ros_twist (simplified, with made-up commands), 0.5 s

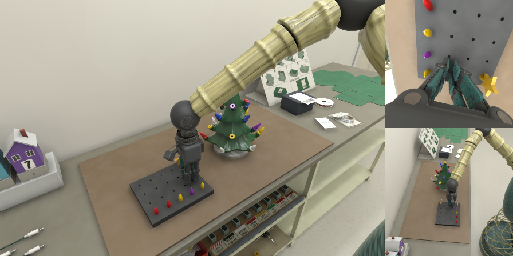R 637 147 916, 0 0 -100, 100 -7 0, 11. Base. Camera 126 377 1466, 76 -37 -54, -47 -88 -5

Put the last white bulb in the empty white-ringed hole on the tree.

twist: {linear: {x: 0.072, y: -0.068, z: 0.132}, angular: {x: -0.01, y: 0.19, z: -0.01}}
gripper: {position: 0.000}
cmd_vel: {linear: {x: 0.000, y: 0.000}, angular: {z: 0.000}}
